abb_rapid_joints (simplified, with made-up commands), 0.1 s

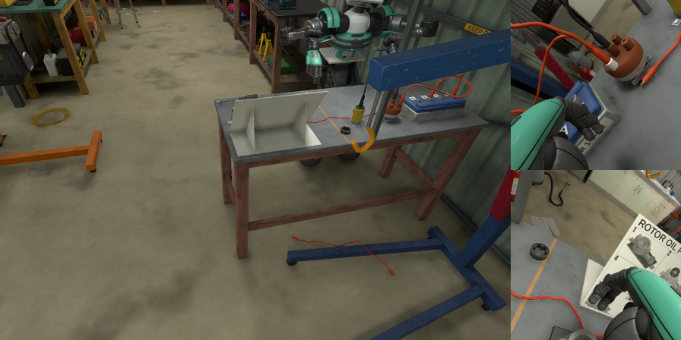R joints 73 75 -44 87 70 -73 20, 578 -490 1017, 4 2 -100, 98 -22 4, 46, tips 15 16 124, 23 77 125, 6 77 125, -10 40 66, -21 39 59. L joints 107 29 -97 109 51 -83 73, 541 27 947, 12 18 -98, -99 14 -10, 46, tips 15 -16 124, 24 -77 125, 6 -77 125, -10 -40 66, -22 -39 60. Torso joints 208. Base. Camera 1933 -1184 1679, -73 21 -66, 26 97 3
T_ROB_R: MoveAbsJ [73.1,74.7,-43.6,86.6,69.9,-72.7,20.5], v10, fine, tool0;
T_ROB_R: g_MoveTo 46.1;
T_ROB_R: Set_thumb [15.3,16.1,124.2];
T_ROB_R: Set_index [23.5,77.2,125.3];
T_ROB_R: Set_middle [6.3,77.1,125.3];
T_ROB_R: Set_ring [-9.6,40.0,65.7];
T_ROB_R: Set_little [-21.1,39.5,59.1];
T_ROB_L: MoveAbsJ [107.3,28.8,-96.8,108.7,51.2,-82.6,73.0], v10, fine, tool0;
T_ROB_L: g_MoveTo 45.9;
T_ROB_L: Set_thumb [15.1,-16.5,124.3];
T_ROB_L: Set_index [23.6,-77.4,125.4];
T_ROB_L: Set_middle [6.1,-77.3,125.3];
T_ROB_L: Set_ring [-9.9,-40.4,65.9];
T_ROB_L: Set_little [-21.6,-39.3,59.7];
Set_torso [208.4];
Set_base [0.0,0.0,0.0];

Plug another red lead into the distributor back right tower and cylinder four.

T_ROB_R: MoveAbsJ [71.3,73.8,-44.4,82.9,68.1,-69.1,16.5], v300, fine, tool0;
T_ROB_R: Set_thumb [15.8,16.4,124.1];
T_ROB_R: Set_index [24.0,78.0,125.4];
T_ROB_R: Set_middle [6.3,77.4,125.0];
T_ROB_R: Set_ring [-9.6,39.9,65.6];
T_ROB_R: Set_little [-21.7,39.6,58.6];
T_ROB_L: MoveAbsJ [106.6,27.0,-97.2,107.8,50.0,-82.9,74.1], v80, fine, tool0;
T_ROB_L: Set_thumb [15.1,-16.6,124.3];
T_ROB_L: Set_index [23.5,-77.6,125.8];
T_ROB_L: Set_middle [6.1,-77.2,125.2];
T_ROB_L: Set_ring [-9.9,-40.3,65.6];
T_ROB_L: Set_little [-21.5,-39.3,59.8];
